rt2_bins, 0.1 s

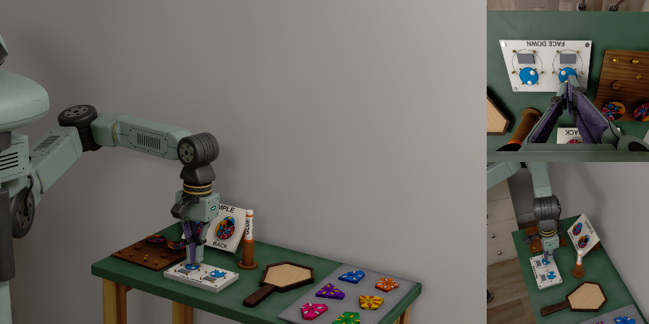R 556 -250 35, 0 0 -100, -7 100 0, 0. Camera -756 -1289 757, 78 55 -29, 58 -81 3

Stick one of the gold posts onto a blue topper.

0 128 128 128 128 128 128 255
